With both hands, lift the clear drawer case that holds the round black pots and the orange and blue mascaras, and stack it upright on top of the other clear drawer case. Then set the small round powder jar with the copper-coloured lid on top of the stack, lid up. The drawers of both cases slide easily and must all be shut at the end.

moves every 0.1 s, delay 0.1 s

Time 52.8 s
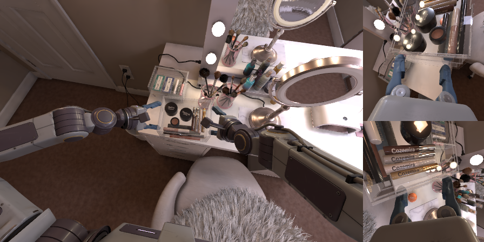C569 R526621297470576558508441581072e547530231 L479620301573559535491558419072e389568254

B500502499
B500503498
B501505497
B501507497
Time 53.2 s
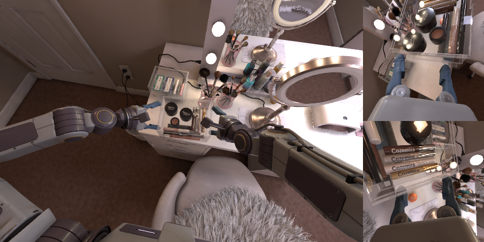C569 R526621297470576558508441581072e548530231 L479620301573559535491558419072e389568254

B501508496
B501508495
B502509495
B502510495
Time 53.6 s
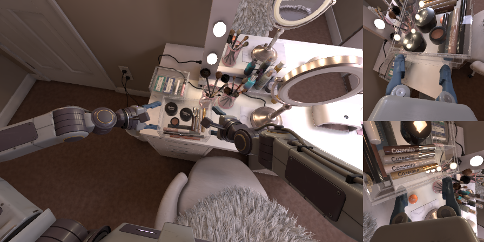C569 R526621297470576558508441581072e547530231 L479620301573559535491558419072e388568254

B501510495
B501510495
B501510494
B501510494
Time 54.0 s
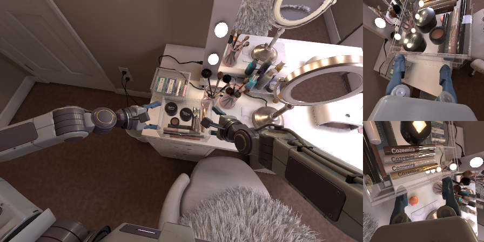C569 R526621297470576558508441581072e548529231 L479620301573559535491558419072e389568254

B501509495
B502507496
B501506497
B501505497
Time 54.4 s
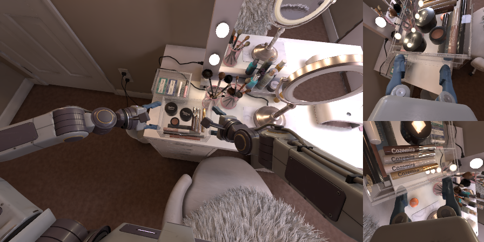C569 R526621297470576558508441581072e548530230 L479620301573559535491558419072e389568254

B500504498
hold
B500501500
B501502499
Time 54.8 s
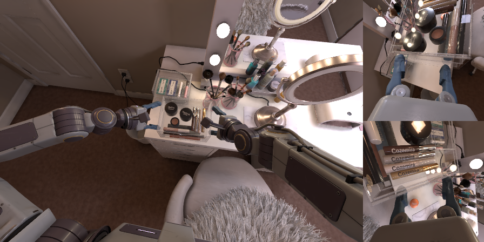C569 R526621297470576558508441581072e547530231 L479620301573559535491558419072e389568254

B501503498
B501505497
B501507496
B501508496
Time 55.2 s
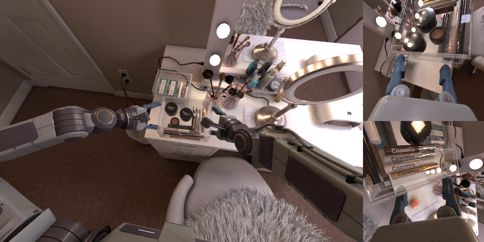C569 R526621297470576558508441581072e547530231 L479620301573559535491558419072e388568254

B501509495
B501510495
B500510495
B500509495
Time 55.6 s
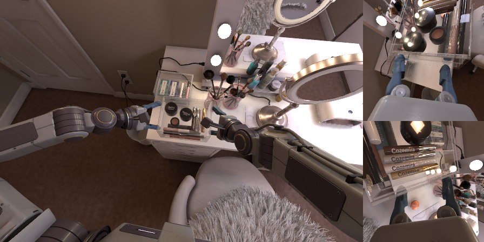C569 R526621297470576558508441581072e548530231 L479620301573559535491558419072e389568254

B500509495
B500508495
B499507496
B499505497
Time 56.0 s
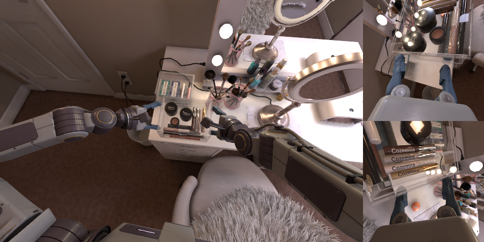C569 R526621297470576558508441581072e547530230 L479620301573559535491558419072e389568254

B500503499
hold
hold
hold
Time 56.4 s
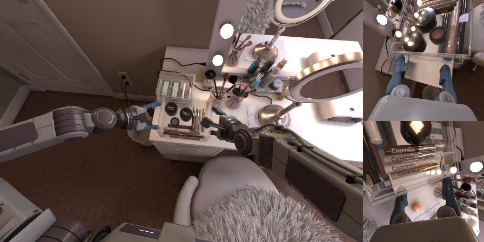C569 R526621297470576558508441581072e547530230 L479620301573559535491558419072e389568254

hold
hold
hold
hold
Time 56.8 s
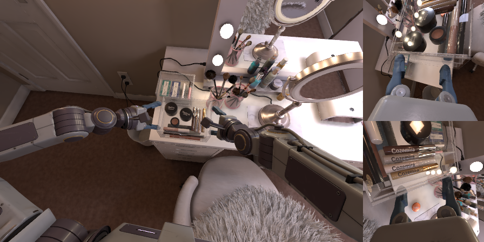C569 R526621297470576558508441581072e547530231 L479620301573559535491558419072e389568254

R490498505 L503498504
R487498510 L500498508
R484498515 L497498514
R483498518 L495498518
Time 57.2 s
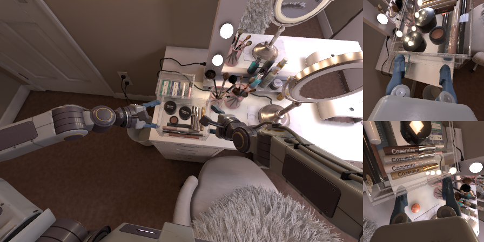C569 R525621299470576558508441581072e547530231 L477620303573559535491558419072e388568254

R482498521 L495498520
R482498522 L495498522
R483498522501499501500 L495498522501502499500
R483498522 L496498522
